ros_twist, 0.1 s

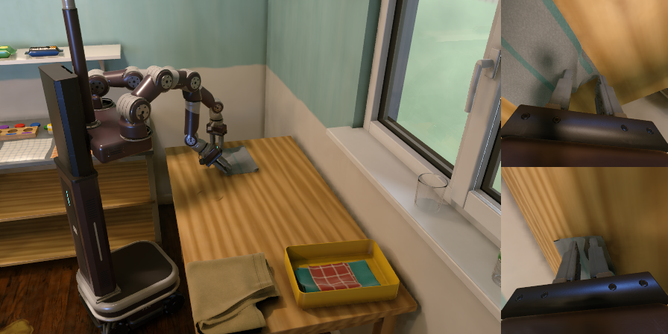R 472 -227 35, 57 -44 -69, -56 40 -72, 18. L 567 -2 34, 0 0 -100, -41 91 0, 38. Base. Camera -583 -1749 1074, 54 69 -49, 79 -61 1

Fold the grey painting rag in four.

right_twist: {linear: {x: -0.020, y: 0.010, z: 0.020}, angular: {x: 0.00, y: 0.00, z: 0.00}}
right_gripper: {position: 0.018}
left_twist: {linear: {x: 0.000, y: 0.000, z: 0.020}, angular: {x: 0.00, y: 0.01, z: 0.09}}
left_gripper: {position: 0.042}
cmd_vel: {linear: {x: 0.000, y: 0.000}, angular: {z: 0.00}}
